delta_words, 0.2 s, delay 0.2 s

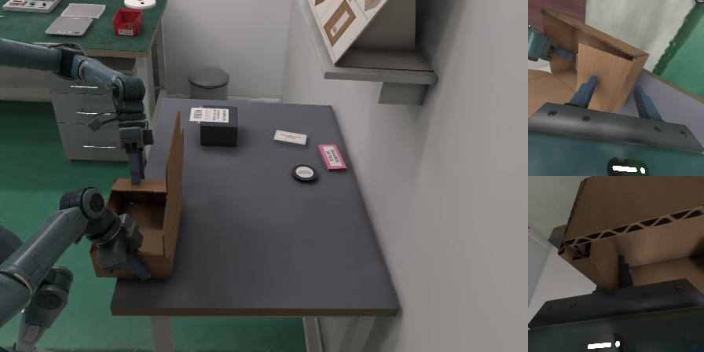R -192 763 602, 46 89 3, -4 -1 100, 9. L -249 698 828, 14 84 -53, -10 54 83, 66. Base. Camera 1605, 5 63 78, 100 -8 0

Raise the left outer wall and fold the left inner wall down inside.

R right 2 down 13 tipaway 0 close 2 L right 15 down 25 near 20 tipaway 28 cw 4 close 10 B500500500
